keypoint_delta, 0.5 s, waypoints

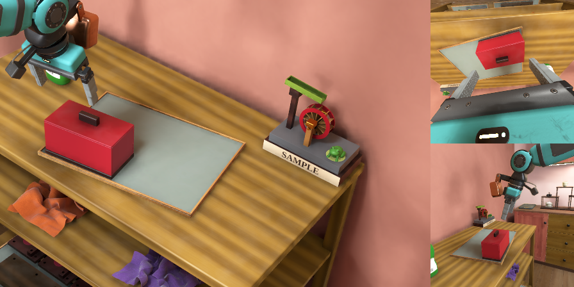R -217 816 1162, 14 95 28, -90 0 44, 110. Camera 1032, 6 62 78, 100 -9 0

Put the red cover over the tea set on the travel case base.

done
